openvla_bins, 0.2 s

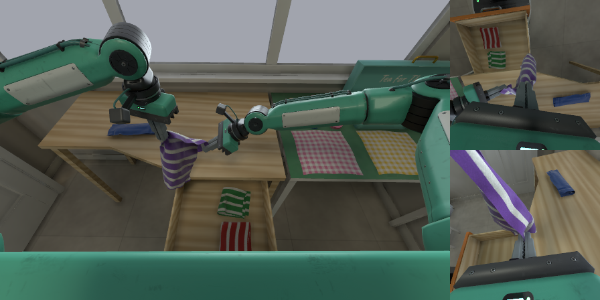R -65 -8 629, -77 38 51, 1 -79 61, 2. L -166 -40 472, 0 61 79, -95 -25 19, 2. Base. Head 0 52. Camera 1395, 0 -61 -79

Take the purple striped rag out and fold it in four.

134 126 125 128 133 124 13 126 127 131 128 134 136 5 128 128 128 128 128
